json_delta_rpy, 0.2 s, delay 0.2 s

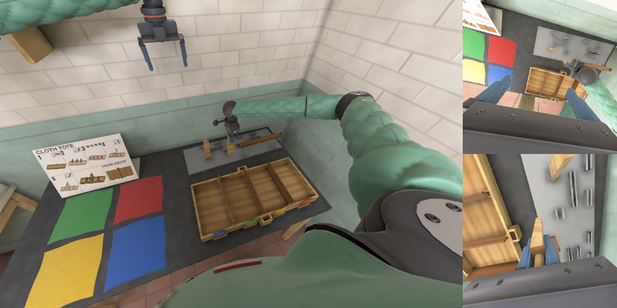R 784 -264 221, 1 0 -100, 100 -1 1, 17. L 796 -27 658, 0 0 -100, 0 -100 0, 110. Base. Head -20 48. Camera 142 -31 863, 62 -23 -75, -34 -94 0

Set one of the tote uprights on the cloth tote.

{"right": {"position": {"x": -26.7, "y": -10.0, "z": -0.2}, "grip": 0.00}}
